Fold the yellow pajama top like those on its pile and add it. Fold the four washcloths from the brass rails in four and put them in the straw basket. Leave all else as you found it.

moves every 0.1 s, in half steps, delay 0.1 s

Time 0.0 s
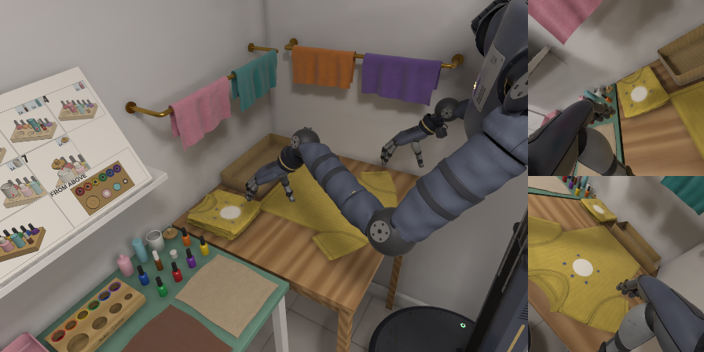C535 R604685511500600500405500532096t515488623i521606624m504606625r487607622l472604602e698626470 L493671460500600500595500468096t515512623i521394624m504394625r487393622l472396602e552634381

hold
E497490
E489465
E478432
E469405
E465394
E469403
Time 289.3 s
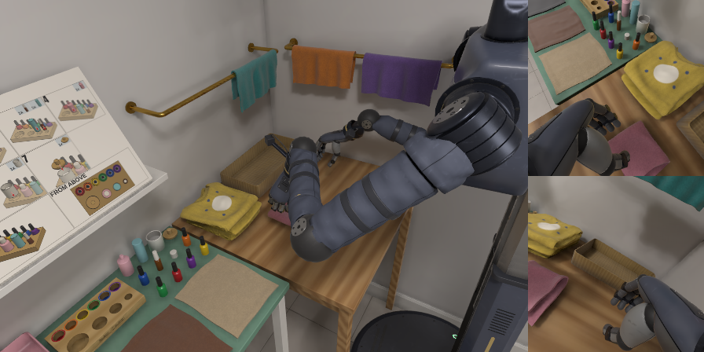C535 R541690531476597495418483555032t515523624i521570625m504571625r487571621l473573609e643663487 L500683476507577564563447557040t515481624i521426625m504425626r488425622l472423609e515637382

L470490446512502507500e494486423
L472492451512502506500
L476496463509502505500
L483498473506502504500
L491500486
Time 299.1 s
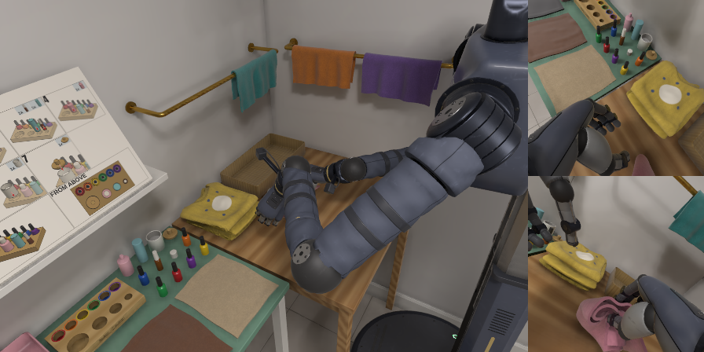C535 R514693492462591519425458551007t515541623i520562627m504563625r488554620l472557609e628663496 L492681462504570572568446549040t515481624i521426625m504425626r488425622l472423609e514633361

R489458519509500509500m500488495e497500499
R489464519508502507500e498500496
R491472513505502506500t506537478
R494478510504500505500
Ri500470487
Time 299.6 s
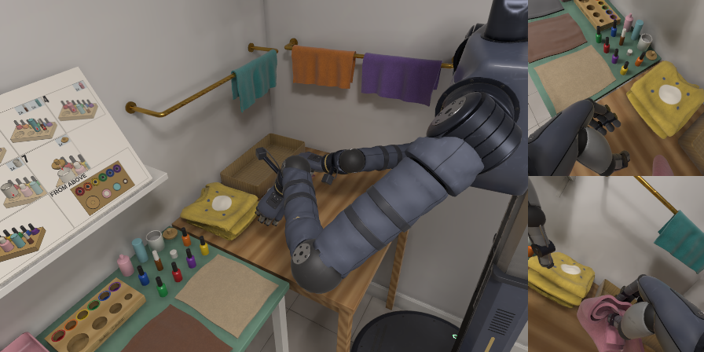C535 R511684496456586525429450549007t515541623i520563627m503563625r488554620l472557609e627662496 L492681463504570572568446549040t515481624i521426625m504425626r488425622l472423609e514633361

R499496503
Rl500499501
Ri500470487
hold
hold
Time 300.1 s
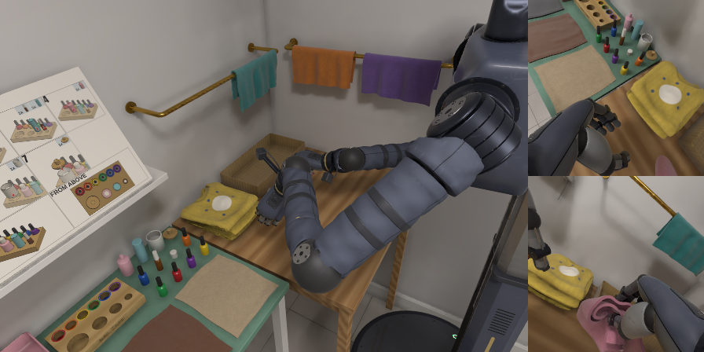C535 R510682497456586526429449548007t515541623i520563627m503563625r488554620l472556610e627662497 L492681463504570572568446549040t515481624i521426625m504425626r488425622l472423609e514633361

hold
hold
hold
R498486505503500507500
R495470513508502512500
R494464516509502514500
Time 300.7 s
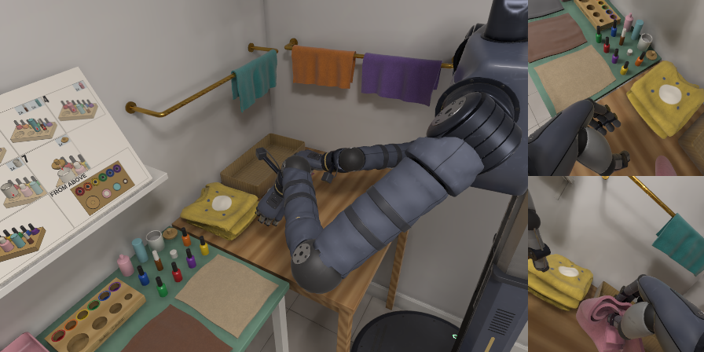C535 R510681498454585527430447547007t515541623i520563627m503563625r488554620l472556610e627662497 L492681463504570572568445549040t515481624i521426625m504425626r488425622l472423609e514633361

R494468516509500514500t506537478
R496480511506500508500
hold
R500498500m501487494
hold
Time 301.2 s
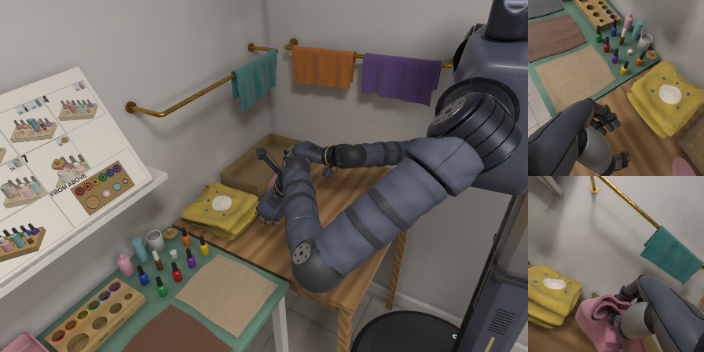C535 R509675501447579532435439545006t515542623i520563627m503564626r488555620l472556610e627662498 L492681463504570572568446549040t515481624i521426625m504425626r488425622l472423609e514633361

hold
hold
hold
R499500503
R496502511
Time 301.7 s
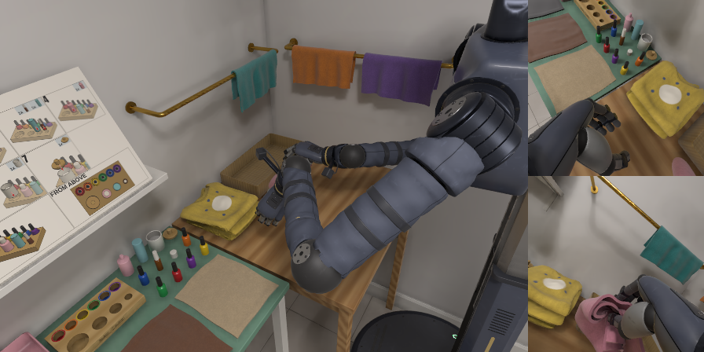C535 R509675501447579532435439545006t515542623i520563627m503564626r488555620l472556610e628662498 L492681463504570572568446549040t515481624i521426625m504425626r488425622l472423609e514633361

R489504528e496500502
R480506545e494502496
R474506561500498500500e491502491
R472504576e488502488
R473502586501498502500e481502484
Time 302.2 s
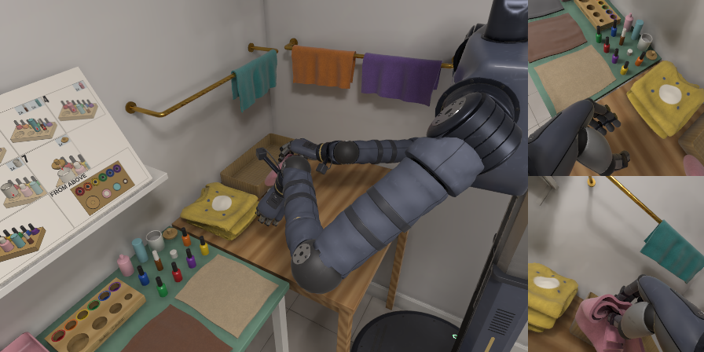C535 R505676508447579531435439545006t515542623i520563627m503564626r488555620l472556610e626662498 L492681463504570572568446549040t515481624i521426625m504425626r488425622l472423609e514633361

R473498597501496502500e474502483
R475494605500496500500e466500490
R479488605500496500500e462496498
R484484601e461492506
R489482598e461490512
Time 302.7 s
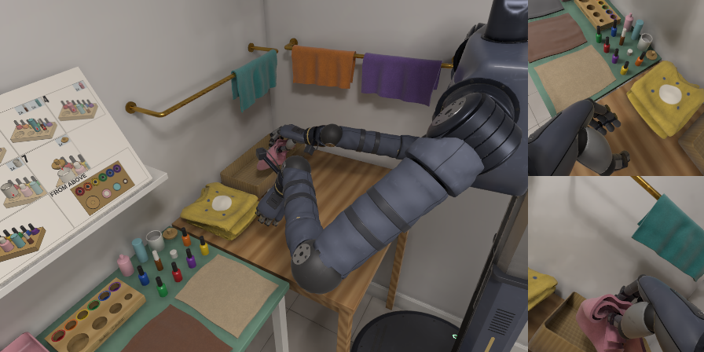C535 R498675536446579529433439542006t515542623i520563627m503564626r488554620l472556610e618662496 L492681462504570572568446549040t515481624i521426625m504425626r488425622l472423609e514633361

R494480594e462488514
R500478589e465488515
R503478581501504502500e468488511
R507482570501506502500e469490506
R506486555502506499500e474492501
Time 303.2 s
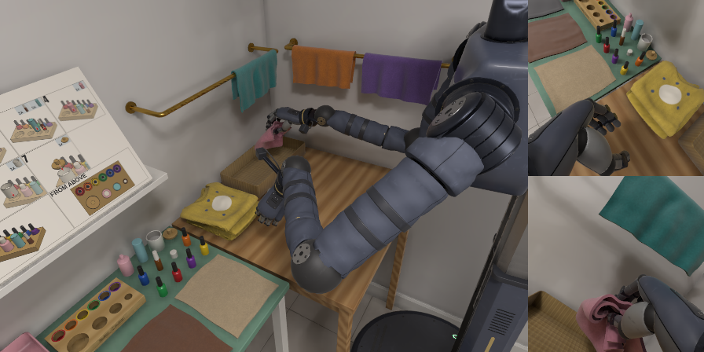C535 R496670558446579529433439542006t515542623i520563627m503564626r488554620l472556610e609659500 L492681463504570572568446549040t515481624i521426625m504425626r488425622l472423609e514633361

R507490537e480494501
R505494520500502500500e488496499
hold
hold
hold
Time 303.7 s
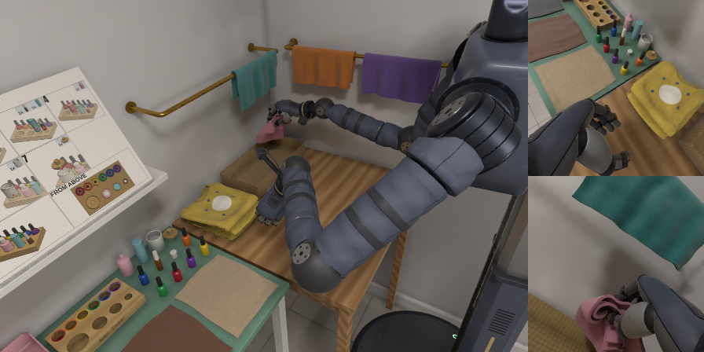C535 R497668569447579531435439544006t515542623i520563627m503564626r488555620l472556610e605657500 L492681463504570572568446549040t515481624i521426625m504425626r488425622l472423609e514633361

hold
hold
hold
R499502507
R500506513e506496522
R500512522e511492532
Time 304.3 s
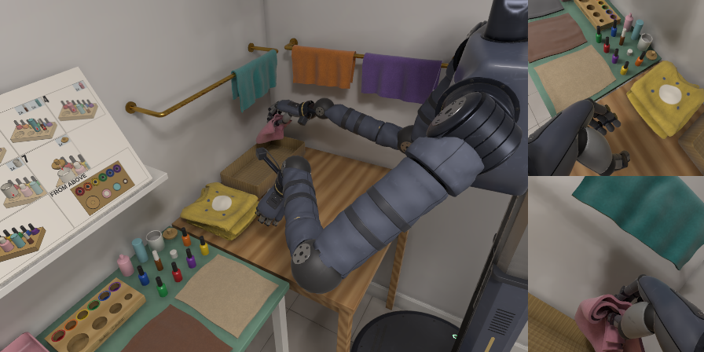C535 R497668569447579531435439544006t515542623i520563627m503564626r488555620l472556610e605657501 L492681462504570572568446549040t515481624i521426625m504425626r488425622l472423609e514633361

R502520528499500498500e507490534
R500522529e501490530
R500526529499500498500e500490527
R500528527499500498500e499488525
R500530522499500498500e497488521
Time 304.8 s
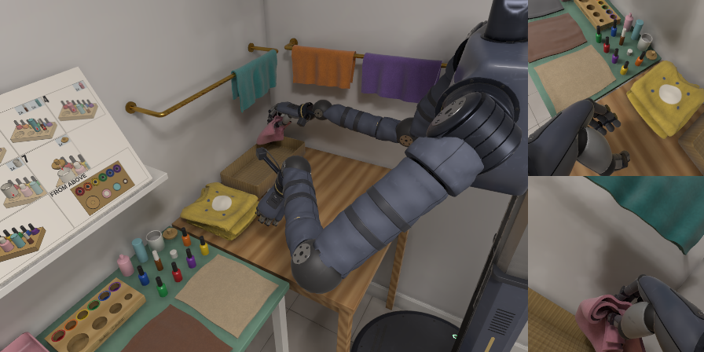C535 R497674577448580531434440545006t515542623i520563627m503564626r488555620l472556610e606655509 L492681463504570572568446549040t515481624i521426625m504425626r488425622l472423609e514633361

R499532516498500496500e494492516
R499532512496502497500e493492512
R498532510496502495500e493492512
R499536507497500495500e493490512
R499534507497500495500e491492509
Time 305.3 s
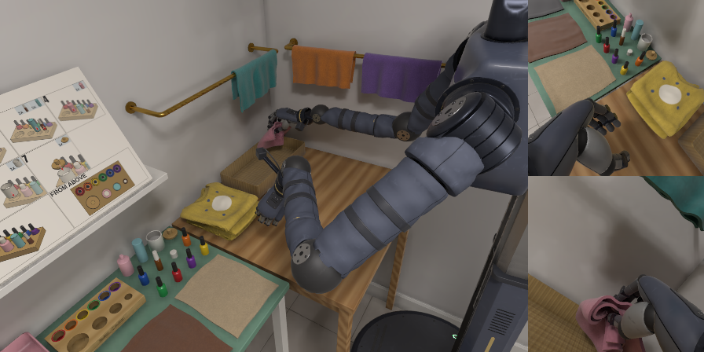C535 R497682581451582529432443546006t515542623i521563627m503564626r488555620l472556610e605652514 L492681463504570572568446549040t515481624i521426625m504425626r488425622l472423609e514633361

R500530504497500495500e490492507
R499526503496500497500e494494505
R500518500496500497500
R500510500
hold
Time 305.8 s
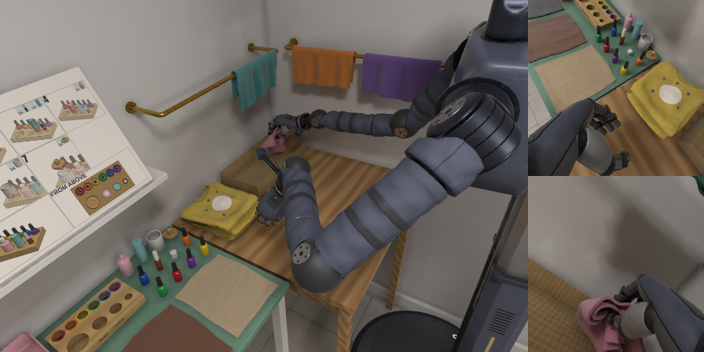C535 R497690582454585527430447548007t515542623i520563627m503563625r488554620l472556610e603650516 L492681463504570572568446549040t515481624i521426625m504425626r488425622l472423609e514633361

hold
hold
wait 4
R494500501502500499500
R488500503503502501500
R481502507504502500500
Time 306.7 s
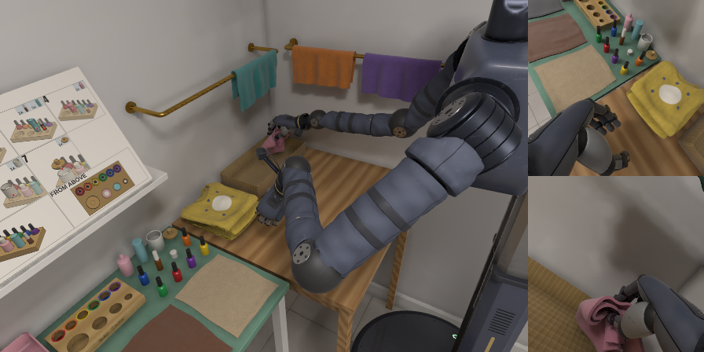C535 R496690582454585527430447547007t515542623i520563627m503563625r488554620l472556610e602650516 L492681463504570572568446549040t515481624i521426625m504425626r488425622l472423609e514633361

R479504508504502500500
R479506508507504501500
R487512504
R491516500504502500500
R498520501
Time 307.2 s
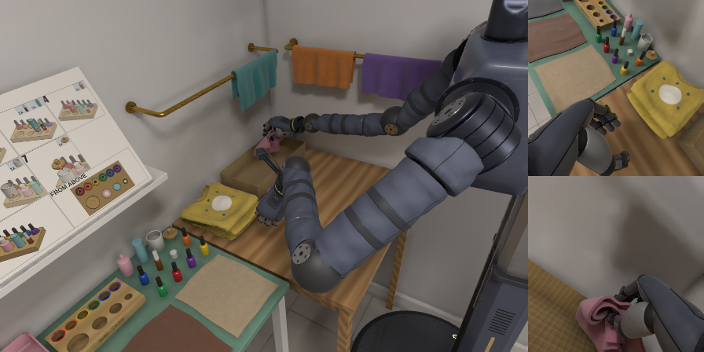C535 R491693584455583532431444547006t515542623i520563627m503563626r488554620l472556610e595647515 L492681463504570572568446549040t515481624i521426625m504425626r488425622l472423609e514633361

R502522499
R505520497
R510514493497500499500
R515510490496500497500
R521506488
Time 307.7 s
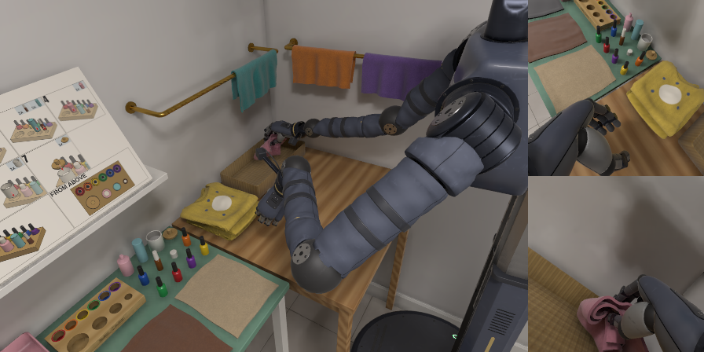C535 R492697583455583532431445547006t515542623i520563627m503563625r488554620l472556610e594646515 L492681463504570572568446549040t515481624i521426625m504425626r488425622l472423609e514633361

R524506484497498499500
R524508482496498497500
R524506484496500497500
R520508486496500495500
R518508487496500495500
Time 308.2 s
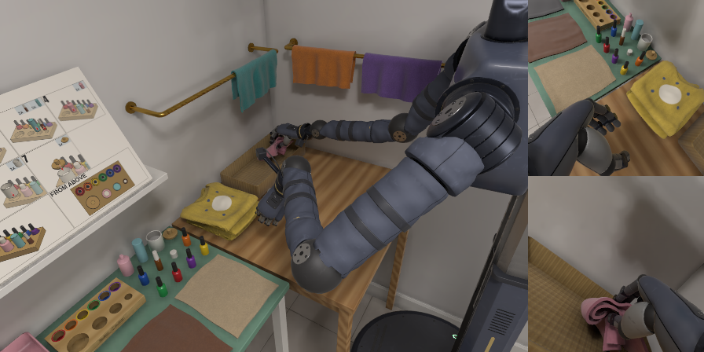C535 R499699578457585529429448548007t515542623i520563627m503563625r488554620l472556610e601652511 L492681463504570572568446549040t515481624i521426625m504425626r488425622l472423609e514633361

R519508489497500495500
R517506490497500495500
R512506492496500495500
R506504495496500497500
hold
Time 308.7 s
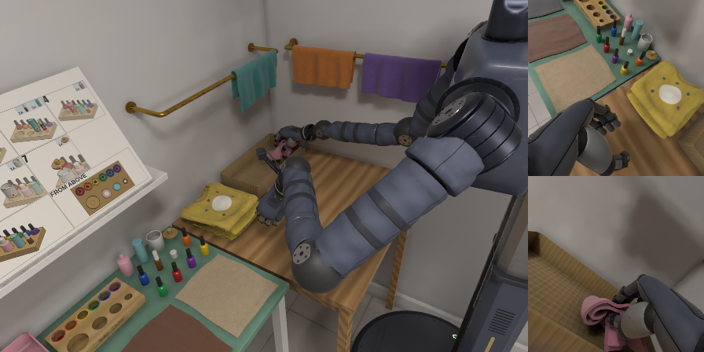C535 R503701576460588526427452549007t515541623i520563627m503563625r488554620l472556610e605654509 L492681463504570572568446549040t515481624i521426625m504425626r488425622l472423609e514633361

R502500499
R502500499
hold
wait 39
R498502501498500496500
R496504502497500495500
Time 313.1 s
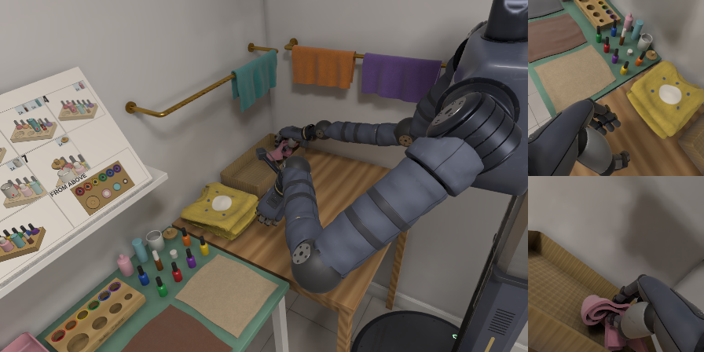C535 R503702575461588526427453549007t515541623i520563627m503563625r488554620l472556610e605654509 L492681463504570572568446549040t515481624i521426625m504425626r488425622l472423609e514633361

R495506503495500494500
R495510504493500490500
R493510508490500489500t506538477
R492514506490500489500
R492512506492500488500
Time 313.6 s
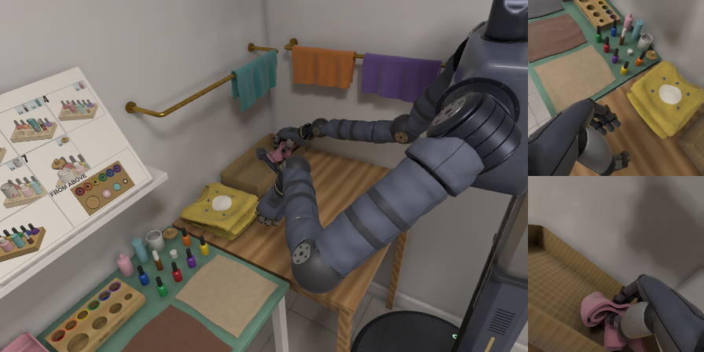C535 R502704576467592521424461552007t515541623i520562627m503563625r488554620l472556610e601652511 L492681462504570572568446549040t515481624i521426625m504425626r488425622l472423609e514633361

R493512503492500488500
R495508503494500492500
R496506502496500495500
R499502503
R501500502499500498500
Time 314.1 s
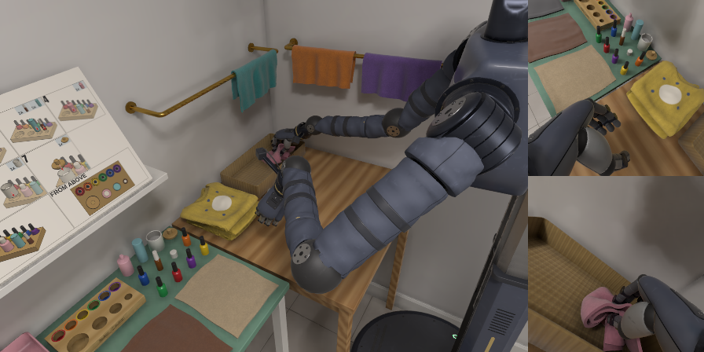C535 R501707577474595516421470553007t515540624i520562627m503563625r488554620l472556610e596648514 L492681463504570572568446549040t515481624i521426625m504425626r488425622l472423609e514633361

hold
hold
R500498500t506538477m501488495
R500496500497500499500t504527486i500480492m501493497r500503501l500504500
R502496499496500497500t501502497i500496497m501502499r500512502l500512500
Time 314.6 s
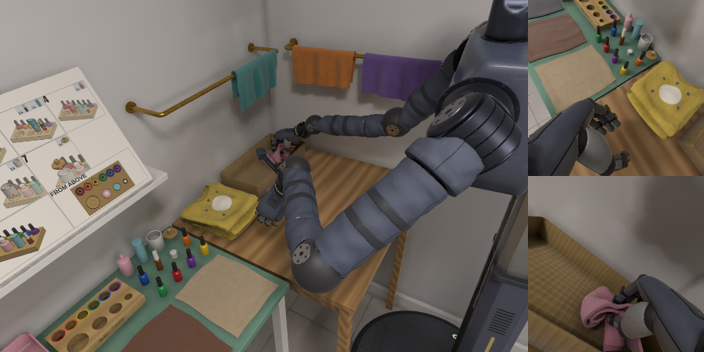C535 R500707577475596515421471554007t515540624i521562627m503563625r488554620l472556610e596648514 L492681463504570572568446549040t515481624i521426625m504425626r488425622l472423609e514633361

R504494498498500496500t500485500i500508498m501508500r500517502l500515500
R504494498498500496500t499482501i499510499m500508501r500514501
R503494496498500496500t499483501i499510500m500507501r500507500l501507499
R502492499t500492500i500504500m500502500
R504492498499500498500t500499500
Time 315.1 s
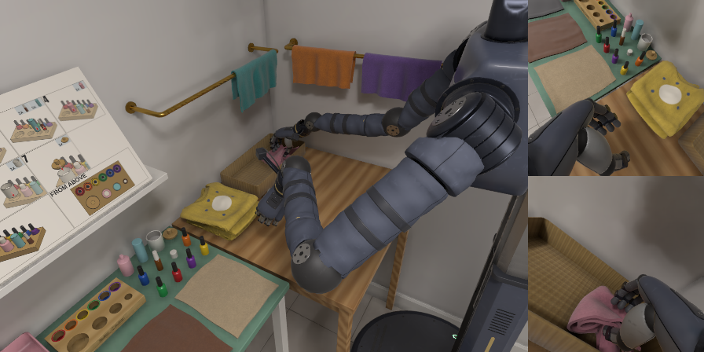C535 R501705577478597513420474554037t515521624i521572625m504572625r488572622l473572609e596648515 L492681463504570572568446549040t515481624i521426625m504425626r488425622l472423609e514633361

R504492498t500502500i500499500l500501500
R502492499i500499500
R502492499
R500492500499500498500t500501500
R500494500
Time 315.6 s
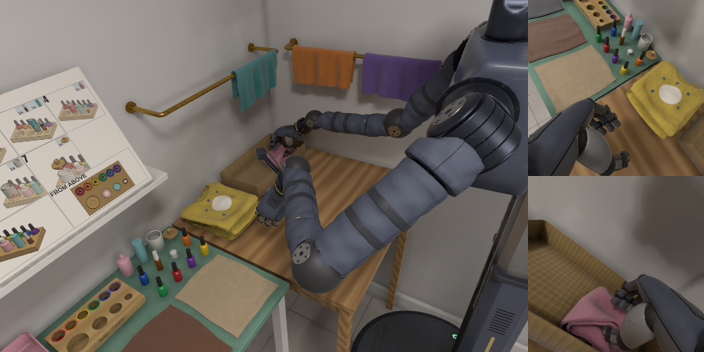C535 R502703576478597513420475554035t515522624i521572625m504572625r488572622l473574609e597648514 L492681463504570572568446549040t515481624i521426625m504425626r488425622l472423609e514633361

R500496500
R502492499
R502486499
R501478497
R503474496
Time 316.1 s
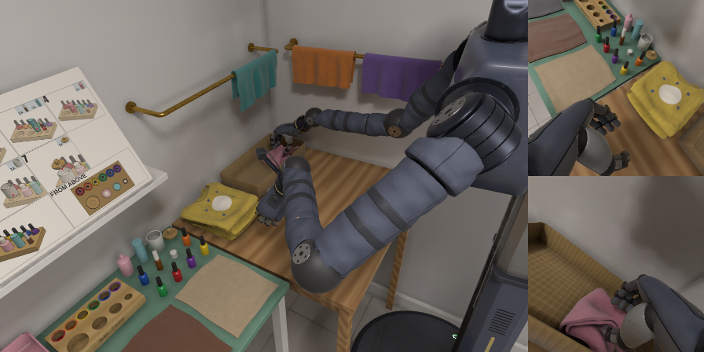C535 R502701576479597513420476554034t515522624i521572625m504572625r488572622l473574609e598649514 L492681463504570572568446549040t515481624i521426625m504425626r488425622l472423609e514633361

R505472496
R507470497
R510470493
R513472489501500502500
R515474484502500504500
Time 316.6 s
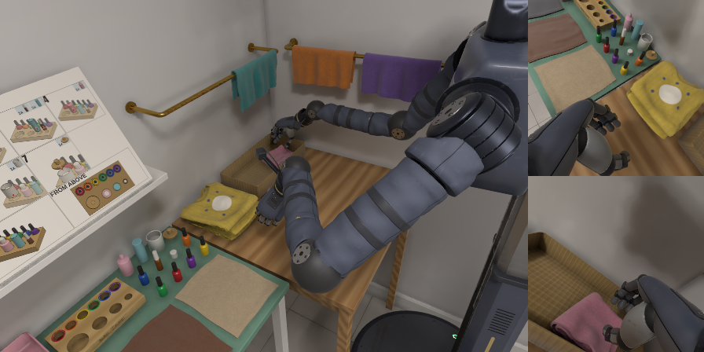C535 R504693575479597513420475554034t515522624i521572625m504572625r488572622l473574609e601650513 L492681463504570572568446549040t515481624i521426625m504425626r488425622l472423609e514633361

R516474481
R516478479501500502500
R516482479
R514488482501500502500
R510492489
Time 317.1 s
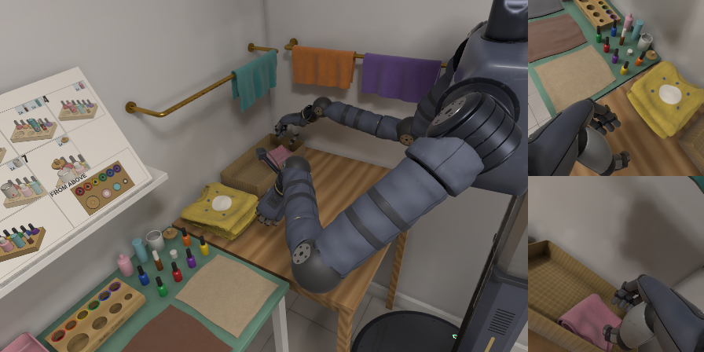C535 R508687570477596514420473554034t515522624i521572625m504572625r488572622l473574609e607654510 L492681463504570572568445549040t515481624i521426625m504425626r488425622l472423609e514633361

R505496493
hold
R500500500
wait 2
R500498500499500503500
R499494498495504507500
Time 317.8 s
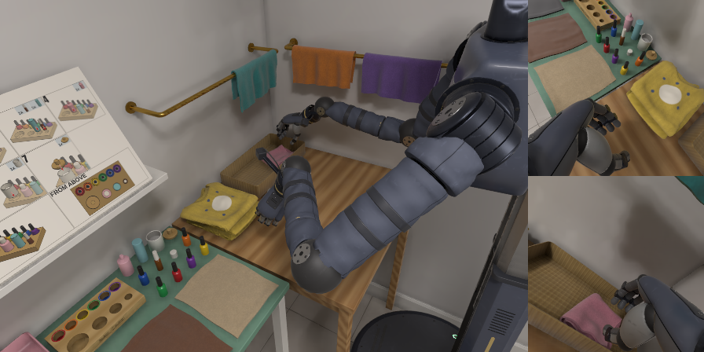C535 R509687569476596514421472554034t515522624i521572625m504572625r488572622l473574609e608655509 L492681463504570572568446549040t515481624i521426625m504425626r488425622l472423609e514633361

R499490498490512511500e505504496
R496484497484518519500e506504495
R496478495481522525500e510506493
R497470495474526530500e510508489
R498466496471530536500e514508487
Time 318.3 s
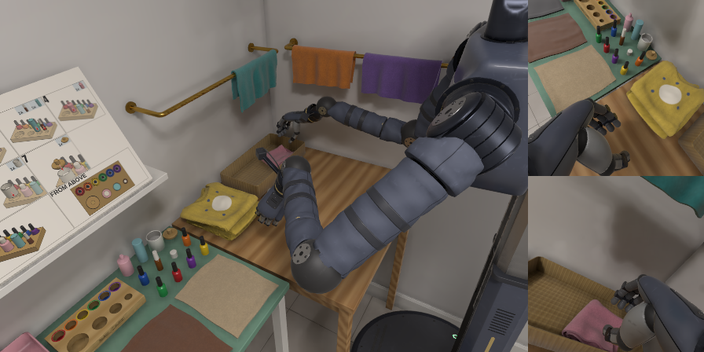C535 R508683568465593507432469566034t515522624i521572625m504572625r488572622l473574609e610656507 L492681463504570572568446549040t515481624i521426625m504425626r488425622l472423609e514633361

R498460496466532541500e515508486
R500456496463534544500e517510485
R505452497461534548500e518510482
R508448498460532550500e518510482
R511446499458530551500e518508482
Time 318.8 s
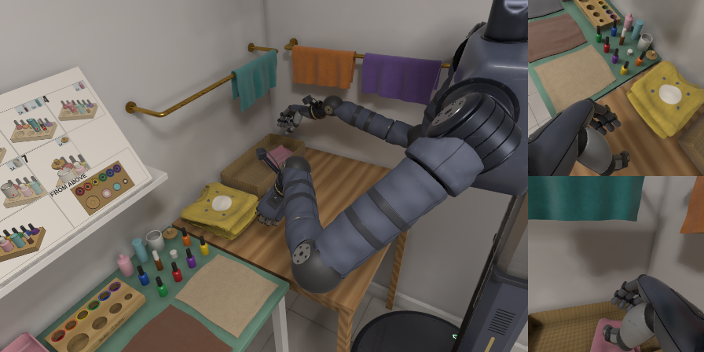C535 R507671566433574496467475591034t515522624i521572625m504572625r488572622l473574609e614659503 L492681463504570572568446549040t515481624i521426625m504425626r488425622l472423609e514633361

R512446503459528548500e517508485
R515448504461526548500e515508486
R519452502464522546500e517508485
R519456502467518542500e515506486
R517462503471514536500e513504489
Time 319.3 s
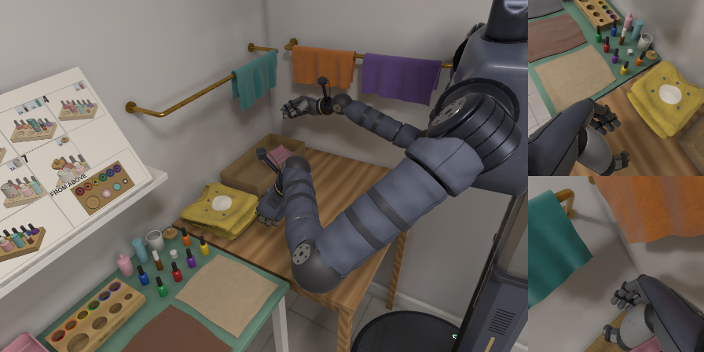C535 R509657567408539495494500600034t515522624i521572625m504572625r488572622l473574609e619661499 L492681463504570572568446549040t515481624i521426625m504425626r488425622l472423609e514633361

R516470501476512529500e511504490
R512476503482508522500e507502492
R509486500487504515500e505502496
R504492500495502507500e504500498
R502498499499502503500e502500499
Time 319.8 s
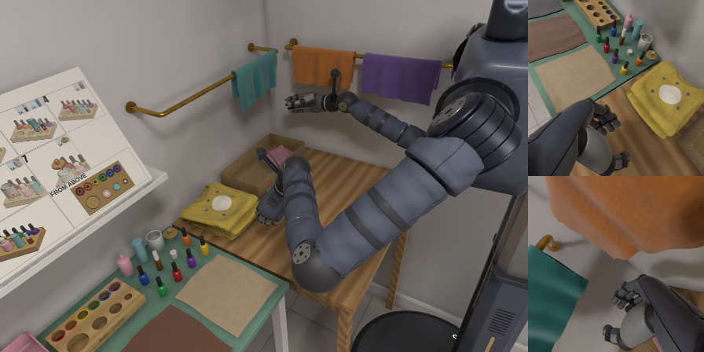C535 R513647568401511500502523597034t515522624i521572625m504572625r488572622l473574609e621662497 L492681463504570572568446549040t515481624i521426625m504425626r488425622l472423609e514633361

hold
hold
hold
L499498503501500502500
L491490522507502505500
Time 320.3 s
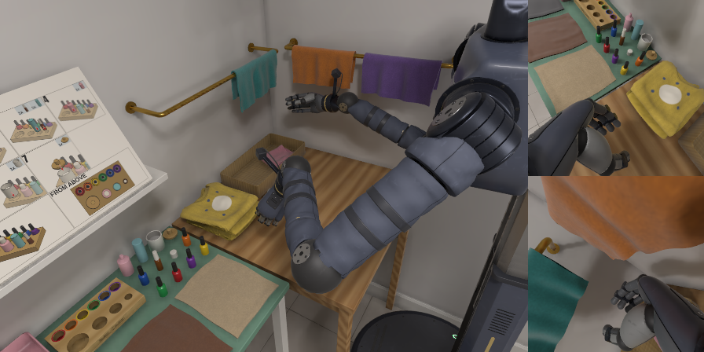C535 R513647568400510501503523597034t515522624i521572625m504572625r488572622l473574609e621662497 L492681463504570572568446549040t515481624i521426625m504425626r488425622l472423609e514633361

L476474560518504514500
L461450599531508523500e510524553
R499500503 L452430627540510532500e518534569
L452412640545512538500e523536584
L459402642545512543500e530532594
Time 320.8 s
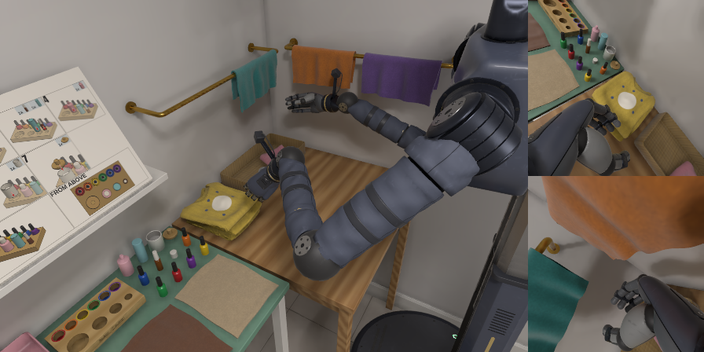C535 R513647568400510501503523597034t515522624i521572625m504572625r488572622l473574609e621662497 L482668486498551586581450531040t515481624i521426625m504425626r488425622l472423609e516637371

L471400629540512543500e536528594
L483410608534510539500e540524587
L492428586527508534500e537520573
L498450561518506524500e531512556
L501470535511502515500
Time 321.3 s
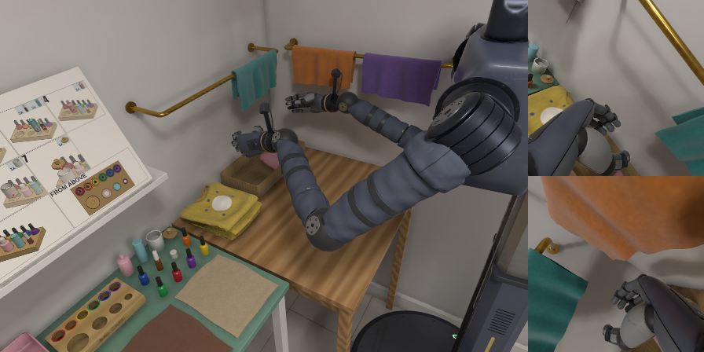C535 R513647568400510501503523597034t515522624i521572625m504572625r488572622l473574609e621662497 L477645516496521598596474510040t515481624i521426625m504425626r488425622l472423609e523644394

L502486514505500506500
hold
hold
hold
R496500506 L497498504501500502500t500497500i500503500m500503499r500503500l500503500
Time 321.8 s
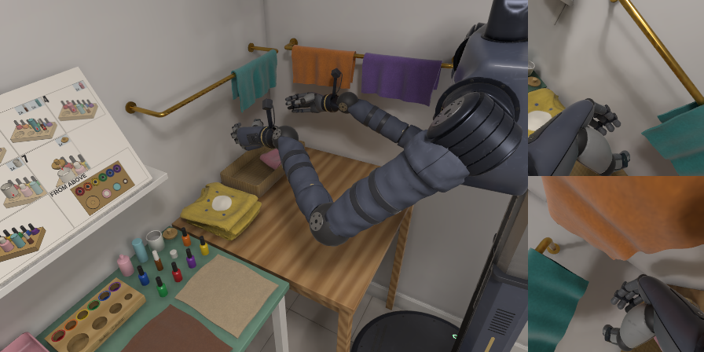C535 R513647568400510501503523597034t515522624i521572625m504572625r488572622l473574609e621662497 L477642519495517598597478509040t515481624i521426625m504425626r488425622l472423609e526644399

R491500513501500502500e501496521 L496494506t500496500i500502500m500502500
R484498519502498504500e501492535 L492490511501500502500t501487498i499506499m500504499
R483498524504498503500e493490532 L490486516504500503500t500497500i500501500m500501500
R480494527504500505500e484488527 L490484520504500503500t501491498i500506499m500503499
R477492526503500505500e482488527 L491486522502500504500t499506501i500498501m500500501
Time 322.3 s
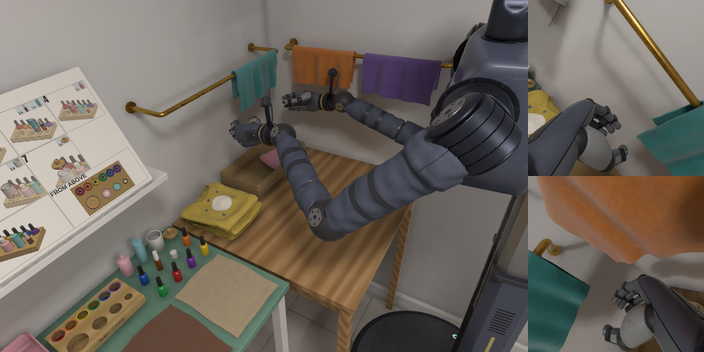C535 R510647572400507500502521598034t515522624i521572625m504572625r488572622l473574609e621660502 L475639522495515599598480508028t516472623i521430625m504429625r488428622l472426609e526643401

R478488524503498505500e481488525 L491486522502500504500
R482488522503498505500e482490522 L492488524503500505500
R484486521e484490519 L493490528
R484484519504500503500e484490517 L493492528502500504500
R485478514e483490515 L493490532503500501500
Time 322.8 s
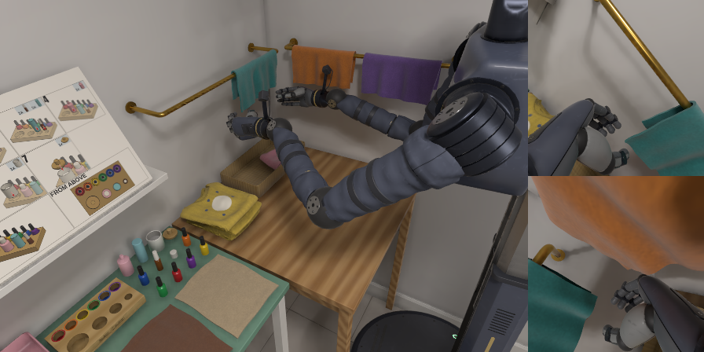C535 R504643578400503499500519598034t515522624i521572625m504572625r488572622l473574609e616657509 L473636529495514599598483508034t515477624i521429626m504429626r488428622l472426609e526640408

R485474511e485490514 L494494534e497476535
R488468508 L499492536e491472531
R494468505 L504496531e490472525
R496470500 L507498523e493480519
R498472496 L510498515e495486513
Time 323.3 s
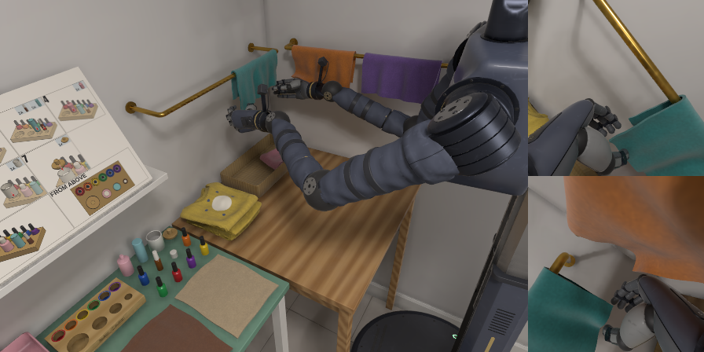C535 R501637581400502499500518598034t515522624i521572625m504572625r488572622l473574609e612655512 L472635537495513599598483507034t515478624i521429626m504429626r488428622l472426609e524634416

R498478492 L510500511e495490507
R498482492 L505498506e494490505
L502500504e496494502
hold
hold
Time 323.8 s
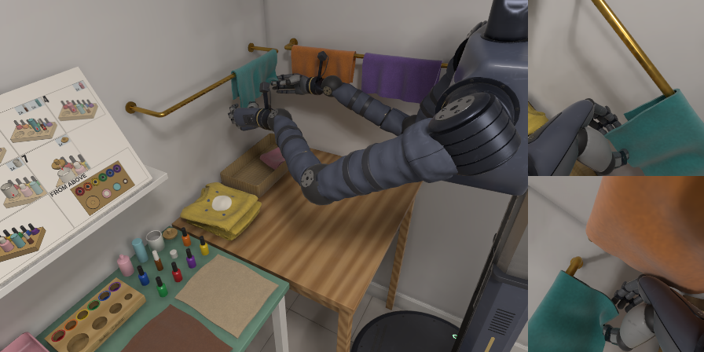C535 R501632579400502499500518598034t515522624i521572625m504572625r488572622l473574609e611654512 L474635540494513599598483508034t515478624i521429626m504429626r488428622l472426609e523631418

hold
hold
hold
hold
hold
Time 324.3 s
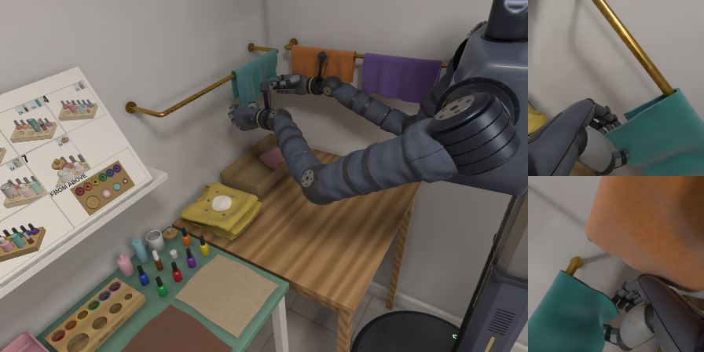C535 R501632579400502499500518598034t515522624i521572625m504572625r488572622l473574609e611654512 L474635540495513599598483507034t515478624i521429626m504429626r488428622l472426609e523632418

hold
hold
hold
hold
hold
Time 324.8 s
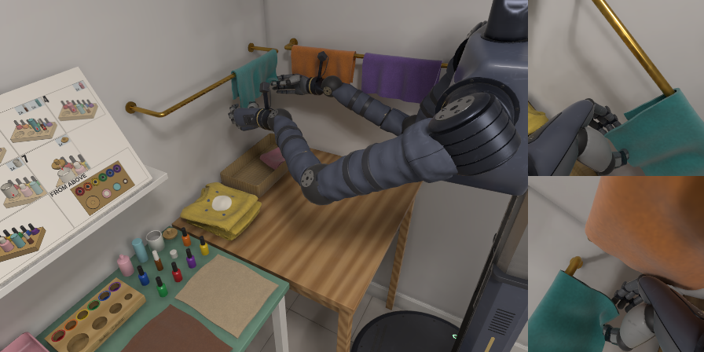C535 R501632580400502499500518598034t515522624i521572625m504572625r488572622l473574609e611654512 L474635540495513599598483507034t515478624i521429626m504429626r488428622l472426609e523632418

hold
hold
hold
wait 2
Rt500498500i500501500m500501500r500502500l500502500
Rt500495500i500505500m500505500r500505500l500505500
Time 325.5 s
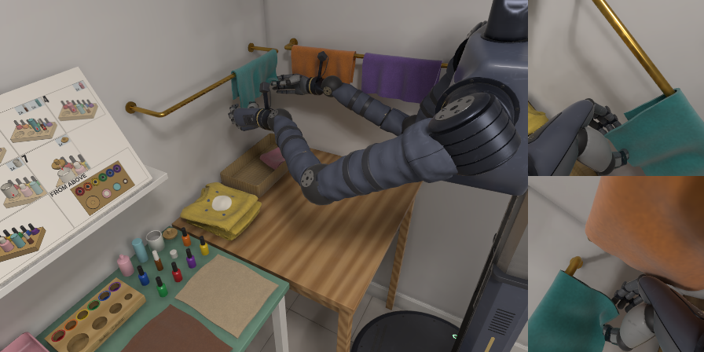C535 R501632580400502499500518598034t515522624i521572625m504572625r488572622l473574609e611654512 L474635540495513599598483507034t515478624i521429626m504429626r488428622l472426609e523632418

R501498497
Rm500503500
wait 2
R501500497
R502500495
R502500495
